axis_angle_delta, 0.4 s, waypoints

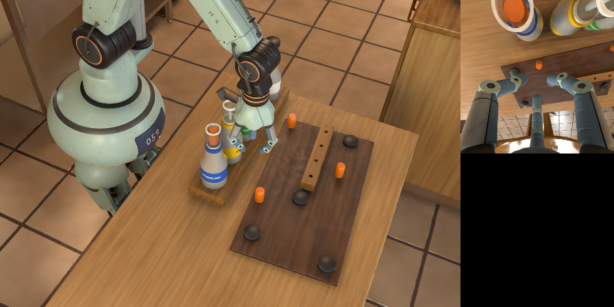R 424 -40 228, 0 0 -100, 61 79 0, 39, tips 0 -27 147, 24 13 146, -24 14 147. Base. Camera 725 -801 1145, -28 59 -76, 90 44 1

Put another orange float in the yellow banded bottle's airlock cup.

position: 3.0 0.3 -14.5; rotation: 0.00 -0.01 -1.00 7.0; thumb: 0.0 0.0 0.0; index: 0.0 0.1 0.0; middle: 0.0 0.0 0.0
